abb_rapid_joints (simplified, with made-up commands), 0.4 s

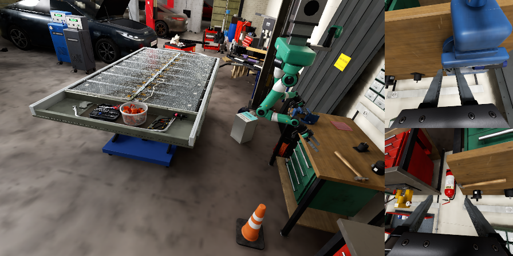R joints 20 -26 125 0 -43 0, 316 -314 238, 78 -28 -56, 34 94 0, 80. L joints 39 12 76 36 -53 -52, 441 409 168, 75 0 -66, -1 100 0, 31. Torso joints 524. Base. Camera -394 -1590 1064, -13 81 -56, 97 22 9
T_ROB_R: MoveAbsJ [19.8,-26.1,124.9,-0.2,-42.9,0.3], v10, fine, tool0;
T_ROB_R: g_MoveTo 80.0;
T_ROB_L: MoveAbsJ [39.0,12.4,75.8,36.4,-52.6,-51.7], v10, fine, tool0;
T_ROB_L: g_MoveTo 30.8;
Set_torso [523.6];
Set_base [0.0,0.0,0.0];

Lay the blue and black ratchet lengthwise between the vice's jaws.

T_ROB_L: MoveAbsJ [39.0,12.7,73.6,37.2,-51.0,-53.2], v30, fine, tool0;
T_ROB_L: g_MoveTo 0.0;
Set_base [-0.2,-0.2,0.0];
